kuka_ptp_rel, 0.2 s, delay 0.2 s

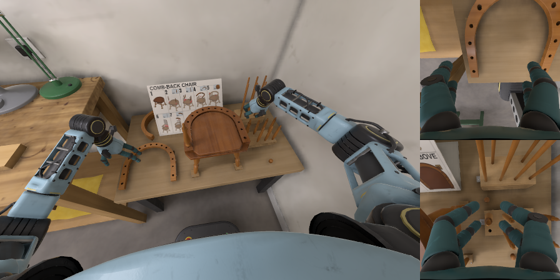R joints 60 46 -66 77 58 -65 120, 636 -305 197, 43 0 -91, -1 -100 0, 31, tips 19 -24 131, 19 23 131, -19 23 131, -19 -24 131. L joints 25 44 -24 94 49 -101 110, 474 333 160, 0 0 -100, 0 -100 0, 112, tips 19 66 131, 19 -66 131, -19 -66 131, -19 66 131. Torso joints 628. Base. Head -8 54. Camera 126 -10 718, 58 -8 -81, -14 -99 0

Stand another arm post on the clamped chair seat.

R: PTP_REL {A1 0.00, A2 -0.08, A3 0.02, A4 -0.04, A5 -0.04, A6 -0.04, A7 0.02}
R: GRIP(31.2)
